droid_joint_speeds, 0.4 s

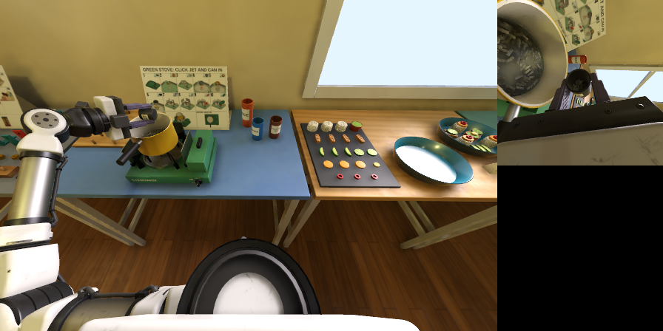R joints -98 79 67 92 52 61 -49, 719 325 264, 77 -55 -34, 34 -10 94, 38. Torso joints 640. Base. Head 0 50. Camera 247 0 567, 64 0 -77, 0 -100 0

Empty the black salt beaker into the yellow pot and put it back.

[0.07, -0.19, -0.09, -0.19, -0.36, 0.03, -0.22, 0.71, 0.000, 0.000, 0.000, 0.000, 0.00, 0.00]
